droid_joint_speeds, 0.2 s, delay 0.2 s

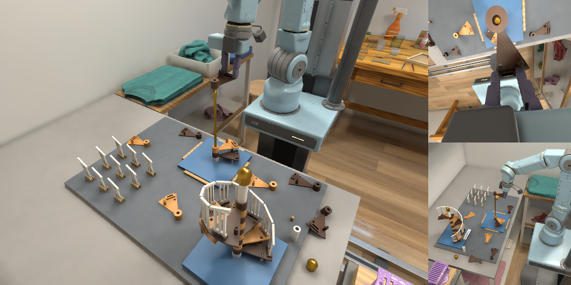R joints 22 -2 17 123 -15 62 -23, 402 -29 298, 12 0 -99, 0 -100 0, 25. Torso joints 502. Base. Camera 939 286 566, -63 -45 -64, -57 82 -1

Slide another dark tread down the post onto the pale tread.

[0.00, 0.00, 0.00, 0.01, 0.00, 0.00, 0.00, 1.00, 0.000, 0.000, 0.000, 0.00]
